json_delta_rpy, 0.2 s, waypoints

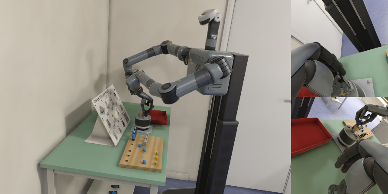R 428 -478 170, -1 0 -100, -18 98 0, 36, tips 17 20 123, 26 73 125, 6 73 124, -13 40 66. L 380 -101 152, -1 1 -100, 99 14 -1, 15, tips 17 -30 124, 25 -61 125, 6 -61 125, -14 -43 57. Base. Camera 692 1313 679, -20 -94 -29, -98 18 8

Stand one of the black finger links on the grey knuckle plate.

{"right": {"position": {"x": 0.1, "y": 0.0, "z": 0.0}, "thumb": {"thumb_x": 0.1, "thumb_y": 0.1, "thumb_z": 0.0}, "index": {"index_x": -0.1, "index_y": 0.0, "index_z": 0.0}, "middle": {"middle_x": 0.0, "middle_y": -0.1, "middle_z": 0.0}, "ring": {"ring_x": -0.2, "ring_y": 0.1, "ring_z": -0.3}}, "left": {"position": {"x": 0.2, "y": -0.2, "z": 2.2}, "grip": 0.18, "thumb": {"thumb_x": -0.1, "thumb_y": 0.9, "thumb_z": 0.0}, "index": {"index_x": 0.0, "index_y": -1.1, "index_z": -0.2}, "middle": {"middle_x": 0.0, "middle_y": -2.6, "middle_z": 0.0}, "ring": {"ring_x": 0.1, "ring_y": -0.1, "ring_z": 0.0}}, "base": {"forward": 0.1, "left": 0.0, "turn_left": 0.0}}
